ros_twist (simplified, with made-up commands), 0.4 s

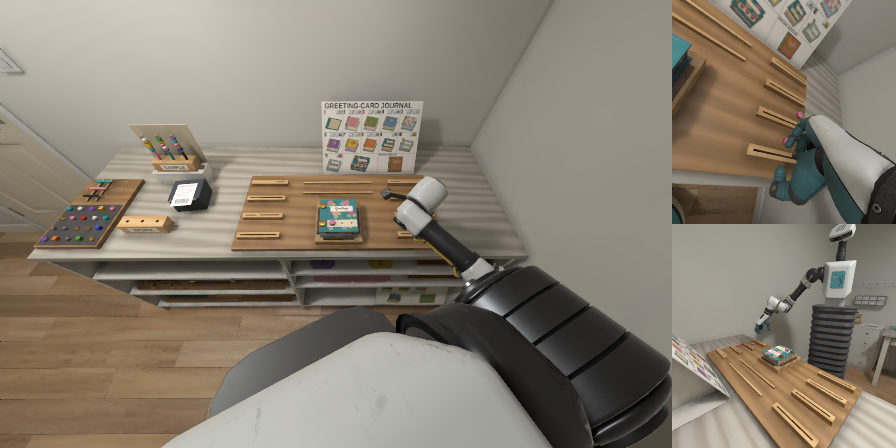R 333 -449 118, -22 2 -98, 69 -70 -17, 18, tips 17 24 107, 17 70 108, 6 43 74, -10 41 66, -21 39 59. Base. Head -25 55. Camera 55 -36 733, 52 -24 -82, -42 -91 0

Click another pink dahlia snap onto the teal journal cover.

twist: {linear: {x: 0.042, y: -0.080, z: -0.042}, angular: {x: 0.33, y: 0.21, z: 1.45}}
gripper: {position: 0.018}
thumb: {thumb_x: 0.000, thumb_y: 0.000, thumb_z: 0.000}
index: {index_x: 0.000, index_y: 0.000, index_z: 0.000}
middle: {middle_x: 0.000, middle_y: 0.000, middle_z: 0.000}
ring: {ring_x: 0.000, ring_y: 0.000, ring_z: 0.000}
little: {little_x: 0.000, little_y: 0.000, little_z: 0.000}
cmd_vel: {linear: {x: 0.000, y: 0.000}, angular: {z: 0.000}}
head: {pan: 0.00, tilt: 0.00}
